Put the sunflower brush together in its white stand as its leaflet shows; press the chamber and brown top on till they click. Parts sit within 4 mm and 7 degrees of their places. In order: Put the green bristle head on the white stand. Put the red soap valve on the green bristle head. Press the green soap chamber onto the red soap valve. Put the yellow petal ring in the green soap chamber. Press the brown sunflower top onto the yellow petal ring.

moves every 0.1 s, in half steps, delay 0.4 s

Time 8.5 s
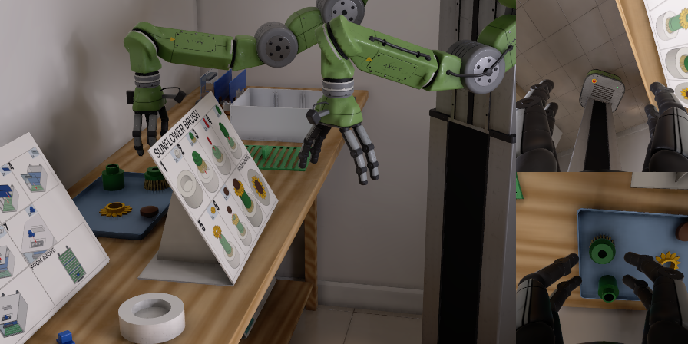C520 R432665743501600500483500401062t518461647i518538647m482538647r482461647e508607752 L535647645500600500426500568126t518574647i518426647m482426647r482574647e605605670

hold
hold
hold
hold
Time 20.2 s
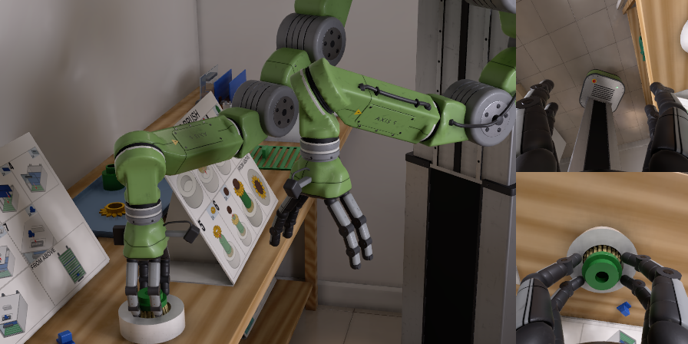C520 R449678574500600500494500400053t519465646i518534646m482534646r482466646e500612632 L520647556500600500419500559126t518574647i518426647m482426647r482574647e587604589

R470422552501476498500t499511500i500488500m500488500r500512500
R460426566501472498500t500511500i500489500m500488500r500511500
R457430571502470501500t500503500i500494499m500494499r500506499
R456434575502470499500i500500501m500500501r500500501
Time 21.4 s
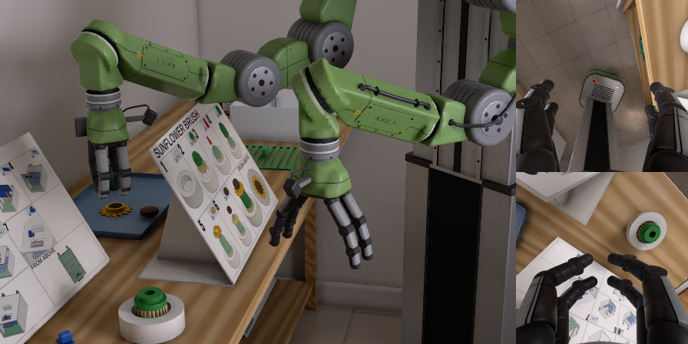C520 R429638607500600499540499408023t518479646i518517645m482517645r482483645e493600645 L520647556500600500419500559126t518574647i518426647m482426647r482574647e587604589

R473488602502472501500
R473494600502470499500
R471500600502470501500
R467510599502470501500
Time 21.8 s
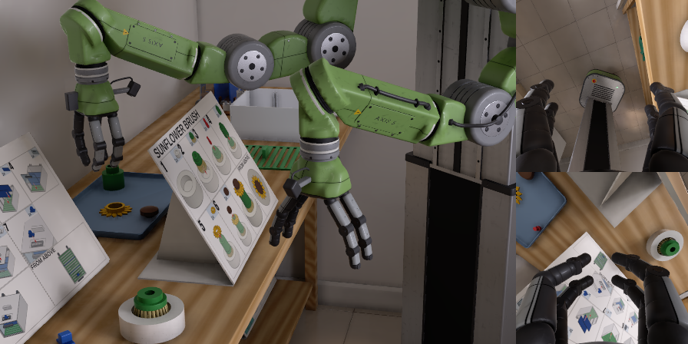C520 R422632628500600499559499419027t518478646i518521646m482521646r482479646e491595654 L520647557500600500419500559126t518574647i518426647m482426647r482574647e587604589

R464522596502472501500
R459536584499472502500
R454554572499470502500
R452570557501470502500e465502521
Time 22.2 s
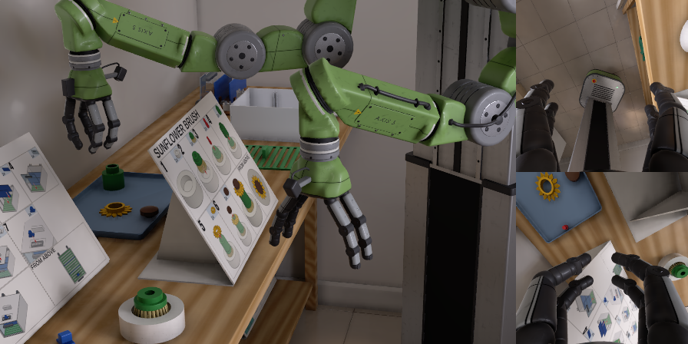C520 R415632650500600499576499435027t518478646i518521646m482522646r482479646e488591663 L520647557500600500419500559126t518574647i518426647m482426647r482574647e587604589

R457580542501472502500e468500516
R468576524501478502500e476512510 Le498500499
R483562510501484504500
R493536502501492504500
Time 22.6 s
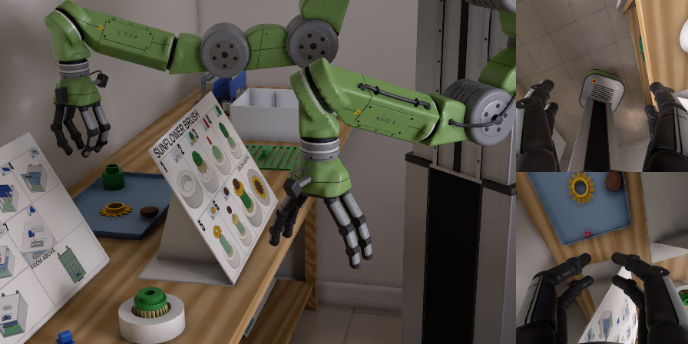C520 R405642668501600499588499453027t518478646i518521646m482522646r482479646e481592670 L520647557500600500419500559126t518574647i518426647m482426647r482574647e587604589

hold
hold
hold
hold
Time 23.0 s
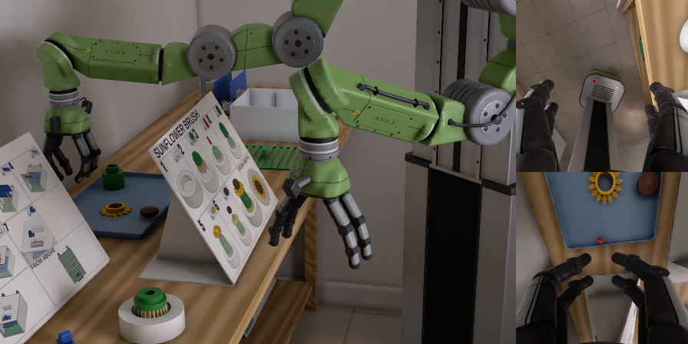C520 R398657673501600499594499467027t518478646i518521646m482522646r482479646e475593673 L519647557500600500419500559126t518574647i518426647m482426647r482574647e587604589

hold
hold
R502498499
hold
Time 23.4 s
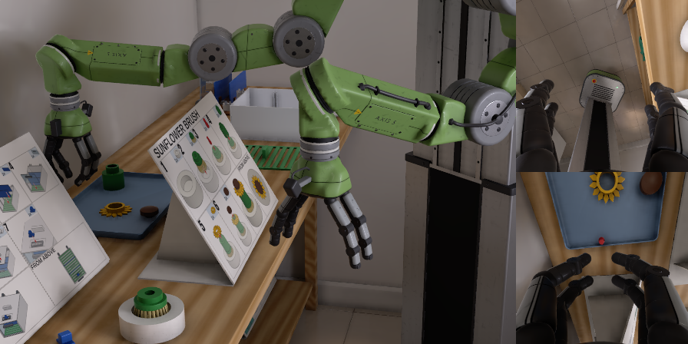C520 R398658673500600500594500467027t518478646i518521646m482522646r482479646e476594673 L520647557500600500419500559126t518574647i518426647m482426647r482574647e587604589

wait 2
R502506499
R500528500e494496500
R500560500500498500500e488496499
R502580501e486498498
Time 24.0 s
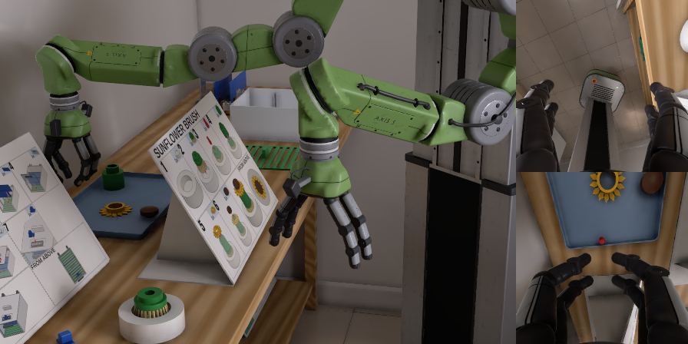C520 R398658673500600500594500467027t518478646i518521646m482522646r482479646e476594673 L520647557500600500419500559126t518574647i518426647m482426647r482574647e587604589

R502576499e488502499
R503548497e494502498
R505520497e499502498
hold
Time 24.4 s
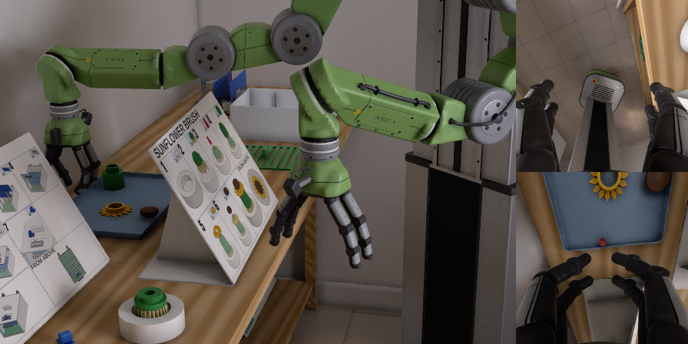C520 R398665673501600500595499468027t518478646i518521646m482522646r482479646e474594673 L520647557500600500419500559126t518574647i518426647m482426647r482574647e587604589

hold
hold
hold
hold
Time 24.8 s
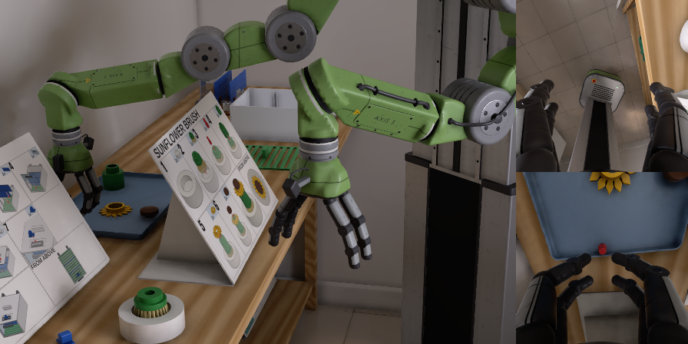C520 R398676672501600500595499468027t518478646i518521646m482522646r482479646e472594673 L519647557500600500419500559126t518574647i518426647m482426647r482574647e587604589

R504514499500496500500i500499500m500499500r500501500
R506532500501492502500t500504499i500493498m500494498r500507498e501522498 Le498498499
R506538500501494502500t500501500i500498500m500499500r500502500
R504536499500496500500t500503499i500496499m500496499r500504499
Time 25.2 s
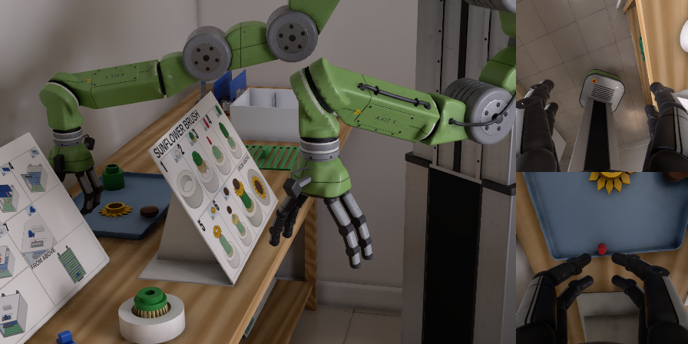C520 R398676672500600500595500468027t518478646i518521646m482522646r482479646e473594673 L520647557500600500419500559126t518574647i518426647m482426647r482574647e587604589

R502520499t500507498i500490497m500490497r500510497
Rt500501500i500499500m500499500r500501500
Rt500498502i500505502m500504502r500496502
Rt500498502i500503503m500503503r500497503
